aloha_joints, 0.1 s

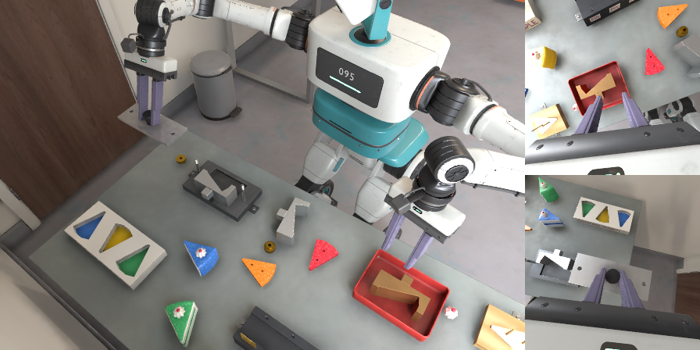R joints 113 58 -88 91 -85 87 19, 561 -315 184, 41 11 -91, 27 -96 0, 31. L joints 111 75 -88 118 -83 101 39, 400 355 112, 17 3 -98, -8 -100 -4, 47. Torso joints 213. Camera 833 434 832, -41 -47 -78, -72 70 -5
[1.937, 1.316, -1.531, 2.061, -1.443, 1.765, 0.672, 0.36, 1.971, 1.005, -1.543, 1.587, -1.489, 1.516, 0.329, 0.24, 0.213]

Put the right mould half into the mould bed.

[1.933, 1.138, -1.502, 2.010, -1.387, 1.793, 0.593, 0.36, 1.972, 1.005, -1.542, 1.587, -1.488, 1.518, 0.329, 0.01, 0.213]
